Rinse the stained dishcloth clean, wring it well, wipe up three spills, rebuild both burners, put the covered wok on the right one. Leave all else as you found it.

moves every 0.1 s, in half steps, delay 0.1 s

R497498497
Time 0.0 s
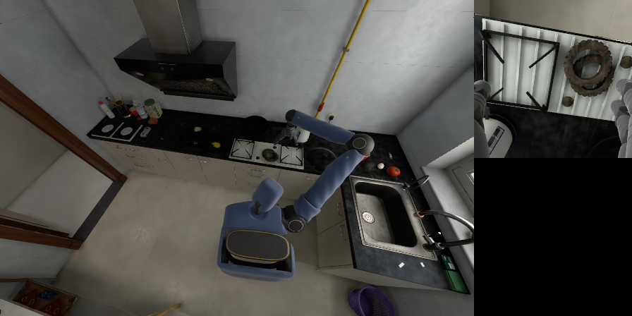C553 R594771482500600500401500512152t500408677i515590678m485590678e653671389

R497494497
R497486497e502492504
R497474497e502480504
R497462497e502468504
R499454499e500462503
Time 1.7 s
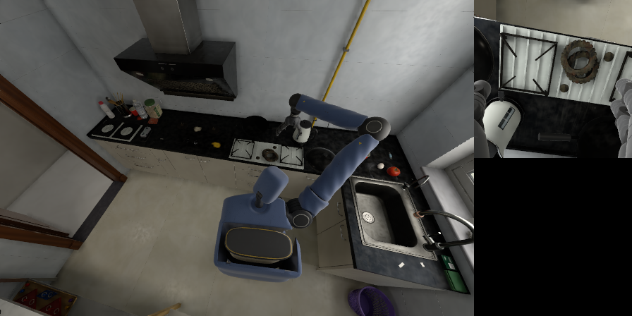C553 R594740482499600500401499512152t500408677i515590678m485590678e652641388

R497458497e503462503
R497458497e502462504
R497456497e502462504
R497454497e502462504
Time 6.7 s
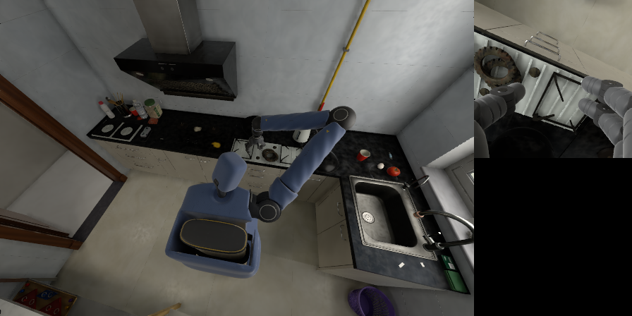C553 R522760461498599515401500487070t500453677i515545678m485545678e613633399

B501571490
B500572489
B500574489
B500575489
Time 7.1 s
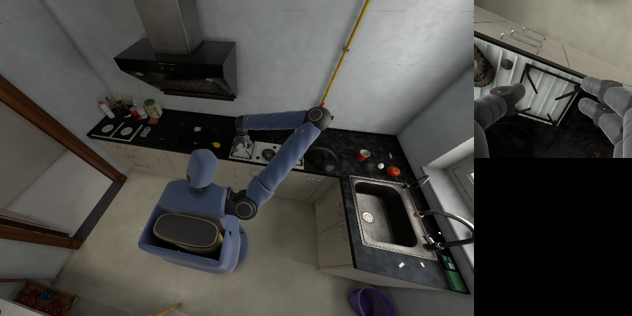C553 R496761464499599515401500490070t500453677i515545678m485545678e587633399

B500576489
B501576489
B501577489
B500575489
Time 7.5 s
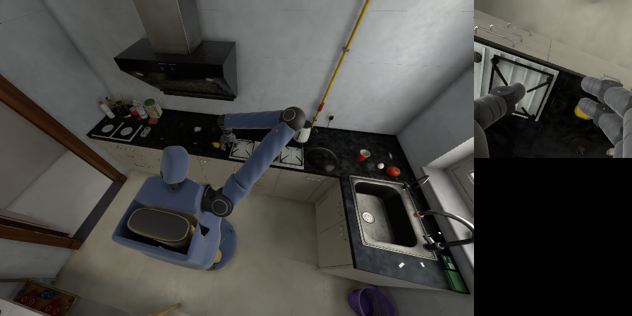C553 R469760469499599515400500493070t500453677i515545678m485545678e558633401

B500574489
B500572490
B500570490
B501567490
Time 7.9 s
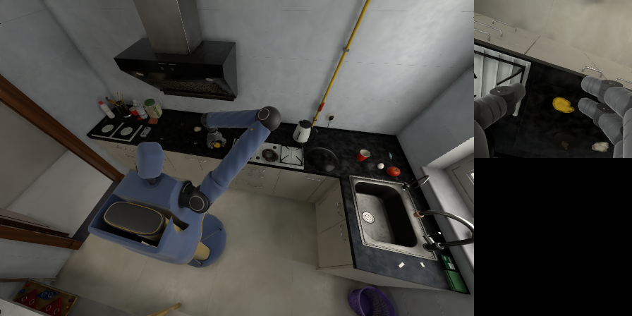C553 R443760474500599515400500496070t500453677i515545678m485545678e530633404

B501564490
B500561491
B500556492
B500552493
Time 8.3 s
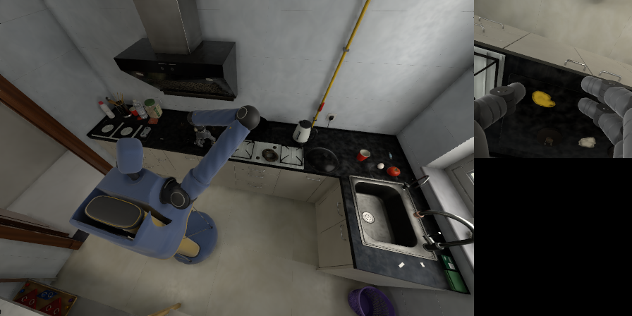C553 R421761480500599515400500499070t500453677i515545678m485545678e505633407

B500548493
B500543493
B500537494
B500532495
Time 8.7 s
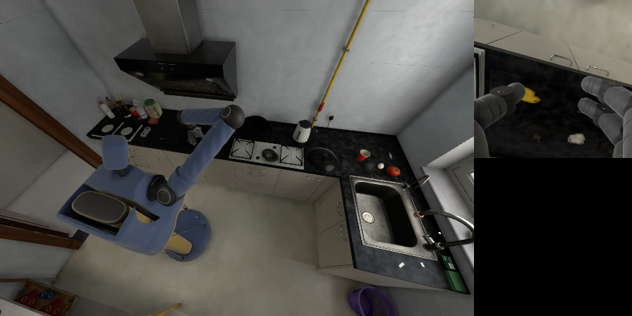C553 R405760484500599515400500501070t500453677i515545678m485545678e487633409

B500526497
B500521497
B500515498
B500509499
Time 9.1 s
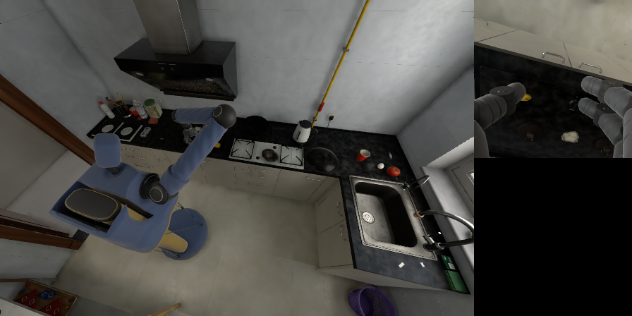C553 R397760486501599515400500502070t500453677i515545678m485545678e476633411

hold
B500504499
B500509498
B500515497
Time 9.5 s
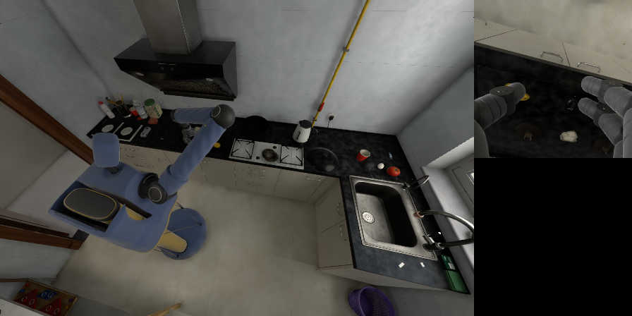C553 R396761487500599515400500502070t500453677i515545678m485545678e474633411

B500520497
B500526496
B500532495
B500538494
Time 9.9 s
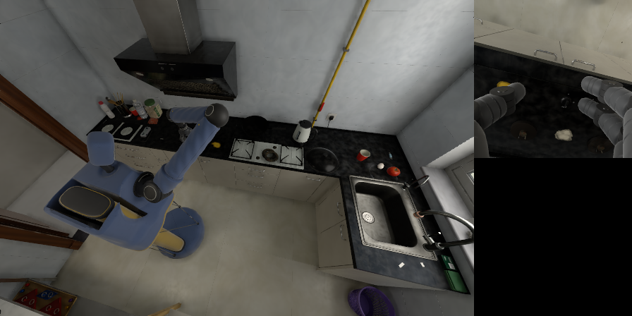C553 R387760489501599515400500503070t500453677i515545678m485545678e466633413

B500542494
B500546493
B500551492
B500557492
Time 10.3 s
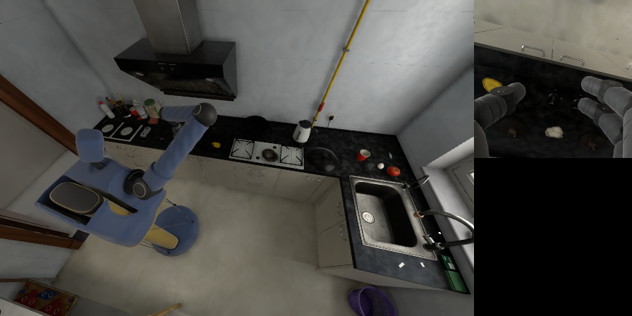C553 R372760494501599515400500505070t500453677i515545678m485545678e451633416

B500560491
B500563490
B501566490
B501569490
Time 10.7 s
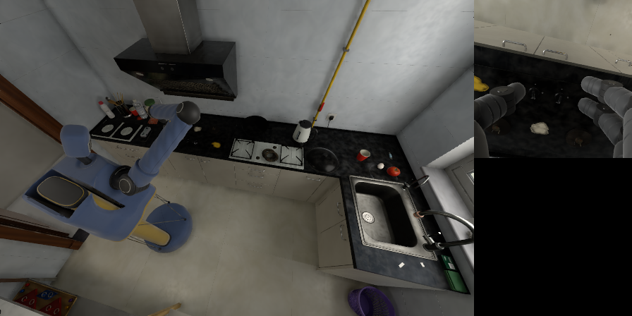C553 R352760501501599515400500508070t500453677i515545678m485545678e429633421

B500572489
B500573489
B500575489
B501575489
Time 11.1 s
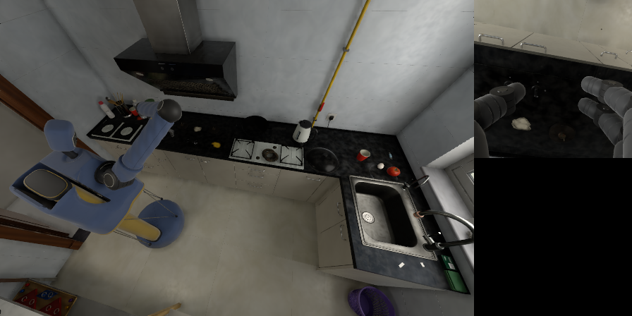C553 R328760510502599515401500511070t500453677i515545678m485545678e402633427

B501576489
B500577488
B500575489
B500575489
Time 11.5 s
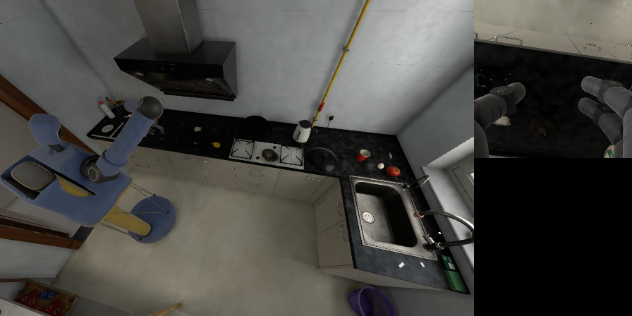C553 R302761520502599515401500515070t500453677i515545678m485545678e374633435

B501573489
B501572489
B500570490
B500567490
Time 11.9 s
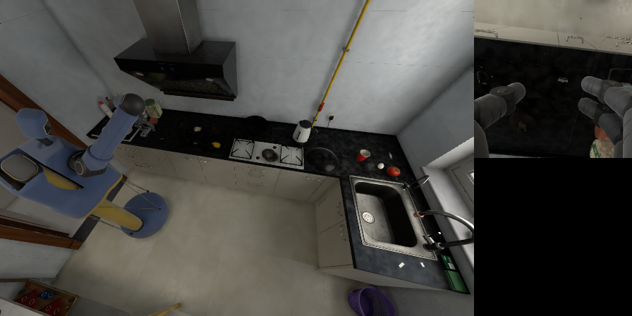C553 R279760531503599515402500518070t500453677i515545678m485545678e348633443

B500563490
B500560491
B500557492
B501553492
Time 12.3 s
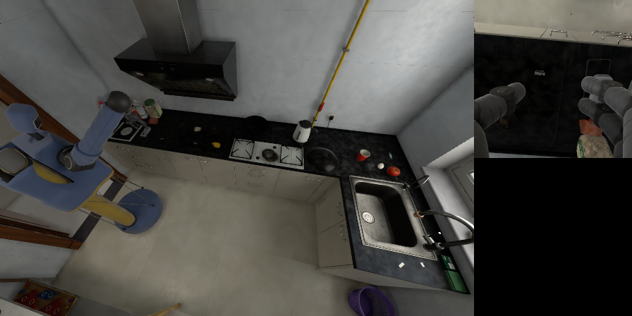C553 R258760540503599515402500520070t500453677i515545678m485545678e325633451

B500548492
B500544493
B500538495
B500533495
